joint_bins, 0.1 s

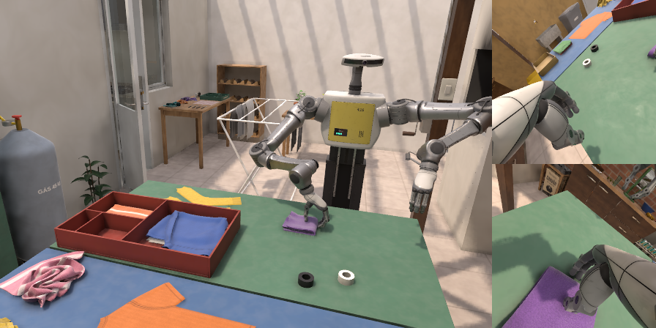R joints 43 38 -49 102 72 -74 -32, 586 -107 831, 0 -16 -99, 0 99 -16, 45, tips 14 21 134, 25 81 135, 7 81 135, -12 82 132. L joints 84 79 -103 124 51 -43 69, 606 285 983, -9 2 -100, -96 25 9, 34, tips 14 -26 134, 25 -76 135, 7 -76 135, -12 -77 132. Torso joints 753. Base. Camera 1990 -1 1595, -90 -27 -34, -30 95 2

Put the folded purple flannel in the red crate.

128 128 128 127 128 129 127 109 128 128 128 128 128 128 128 128 128 128 128 128 128 128 128 128 128 128 128 85 128 128 128 128 128 128 128 128 128 128 128 128 128 128 128 128
